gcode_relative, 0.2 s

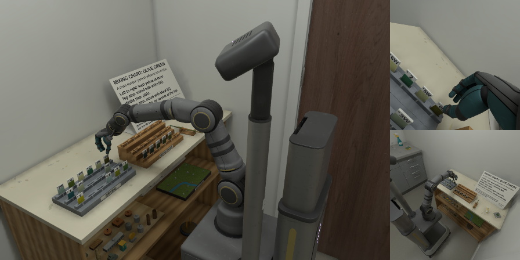R 601 63 892, 11 0 -99, 99 0 11, 16, tips 13 25 105, 17 54 105, 3 54 105. Base. Camera -280 794 1535, 47 -75 -46, -86 -51 -3

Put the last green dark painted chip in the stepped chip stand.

G91 G1 X-0.4 Y0.2 Z-0.4 A0.0 B0.0 C0.0 S16.3
